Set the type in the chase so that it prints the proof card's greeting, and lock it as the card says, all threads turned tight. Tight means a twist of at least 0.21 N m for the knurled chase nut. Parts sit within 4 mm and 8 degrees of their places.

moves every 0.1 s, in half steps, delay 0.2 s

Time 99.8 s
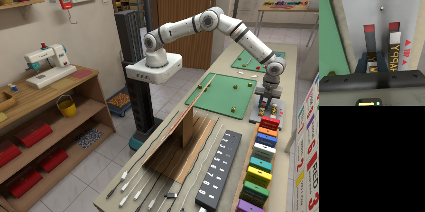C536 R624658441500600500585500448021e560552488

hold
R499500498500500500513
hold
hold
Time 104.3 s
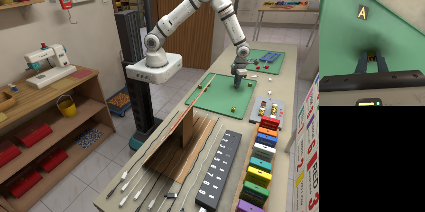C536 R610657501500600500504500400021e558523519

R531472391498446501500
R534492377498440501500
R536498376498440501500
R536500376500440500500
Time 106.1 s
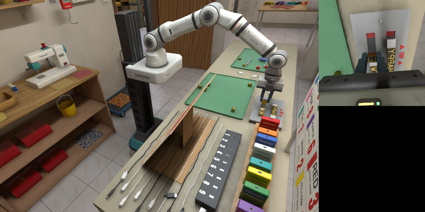C536 R627651445500600500585500448021e560547492

R499522498
R499516498
R499514498
R499512498
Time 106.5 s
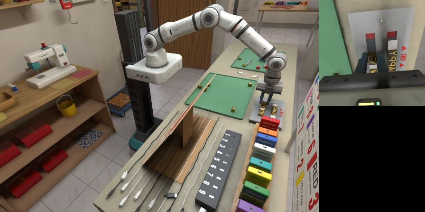C536 R627655445500600500585500448021e561550491

R498510497
hold
R496502498
hold
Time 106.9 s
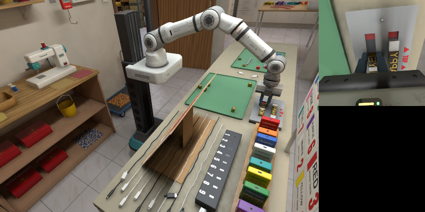C536 R627657444500600500585500448021e561551490

hold
hold
R499498498498500501513
hold
hold
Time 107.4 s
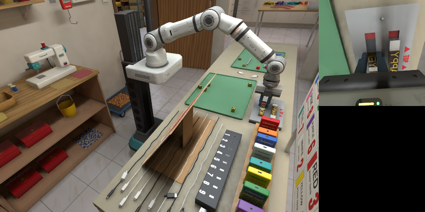C536 R626658444500600500585500448021e561551490

hold
R499494503
R501482506
R503468524
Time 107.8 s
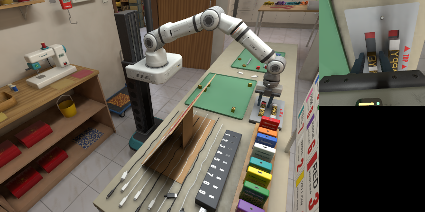C536 R626657444500600500585500448034e561551490

R506460552500496500500
R509466585500492500500
R515480612500488500500
R516492625500488500500
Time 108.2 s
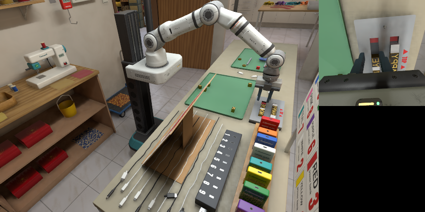C536 R627651451500600500586500449034e560546494

R516498628502486499500
R516500628502486499500
R516500628500486500500
R514504622501488502500
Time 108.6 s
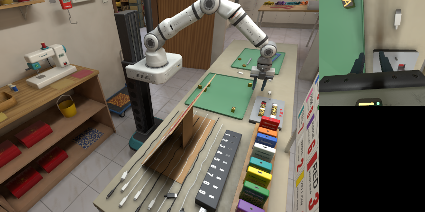C536 R630650476500600500591500457034e562536506

R513510608501490502500
R509518581502492499500
R506520550502494499500
R503516524502496499500
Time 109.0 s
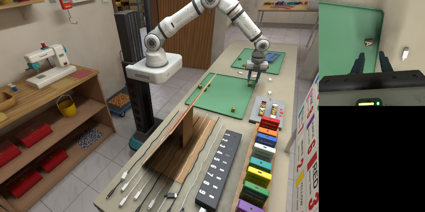C536 R633651500500600499594500465034e565532519

hold
hold
R499500498500500500500
hold
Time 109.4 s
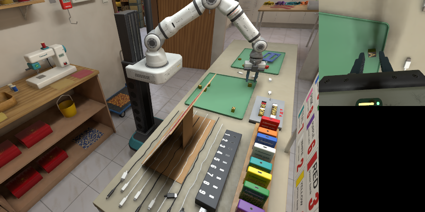C536 R633654505500600500594500467034e566533523

R500506500
R500516500500498500500
R500524500500496500500
R500526500
R498520501
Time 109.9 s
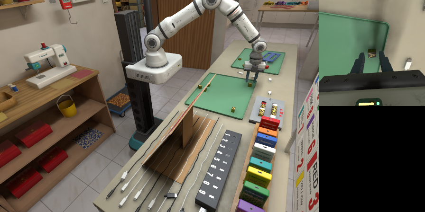C536 R633655505500600500595500468034e567534522

R498510501
hold
R500500500
R500500500500500500482
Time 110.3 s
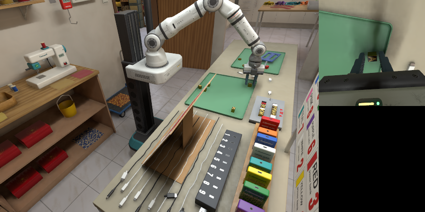C536 R633660505500600500595500469034e568536522

hold
R500500500
hold
hold
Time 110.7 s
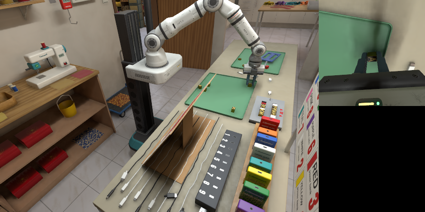C536 R633660505500600500595500469022e568536522

R500500500500500500494
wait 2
R499488498
R499472494
R497450476500504500500
R496438454500506500500
R494448420500510500500
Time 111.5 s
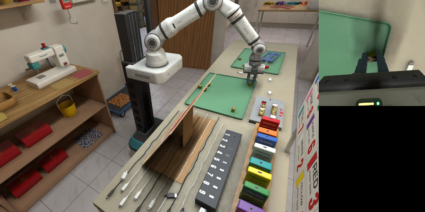C536 R633657504500600500595500469022e567535522

R489470392500512500500
R489488376500514500500
R490496373500516500500
R490500373498516501500
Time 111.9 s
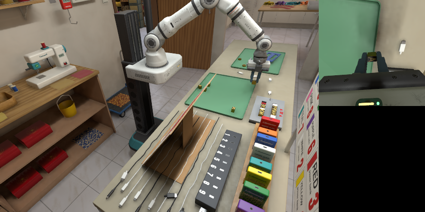C536 R632648489500600500593500463021e563532515

R489502376498514501500
R489506388498512501500
R489510404499512498500
R493514434499508498500
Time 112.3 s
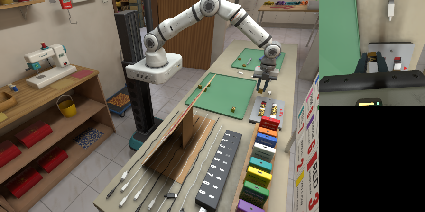C536 R630647463499600500588501453021e561539501

R496516463500504500500
R499510487498502501500
hold
hold
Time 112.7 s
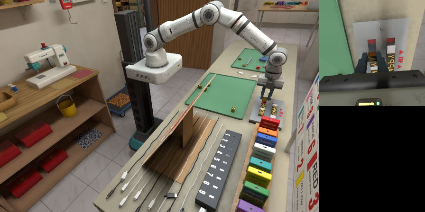C536 R629650449500600500585500448021e561547494

hold
R500510500
R500520500
R498524501
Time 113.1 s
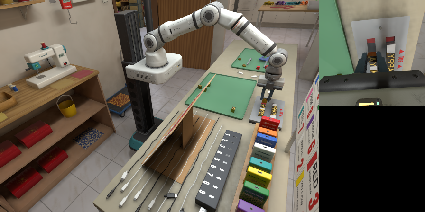C536 R629651448500600500585500448021e561547493

R499518498
R499516498
R498514497
R498510497
